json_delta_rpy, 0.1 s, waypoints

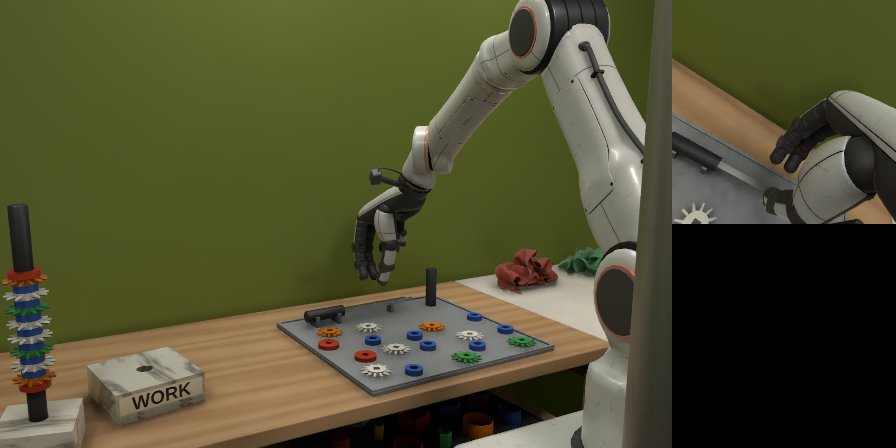R 774 -52 96, -2 9 -100, 100 5 -2, 30, tips 22 41 176, 33 92 179, 9 92 178, -14 57 94, -30 55 85. Base. Camera -384 588 448, 89 -42 -19, -43 -90 -1

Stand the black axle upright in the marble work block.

{"arm": {"position": {"x": 1.8, "y": 0.5, "z": -11.7}, "rotation": {"roll": 0.1, "pitch": -0.6, "yaw": -0.2}, "thumb": {"thumb_x": 0.1, "thumb_y": 0.0, "thumb_z": 0.0}, "index": {"index_x": 0.1, "index_y": 0.4, "index_z": -0.3}, "middle": {"middle_x": 0.0, "middle_y": 0.2, "middle_z": 0.1}, "ring": {"ring_x": 0.1, "ring_y": -0.2, "ring_z": -0.7}, "little": {"little_x": 0.9, "little_y": 0.0, "little_z": 0.0}}, "base": {"forward": 0.2, "left": -0.2, "turn_left": 0.0}}
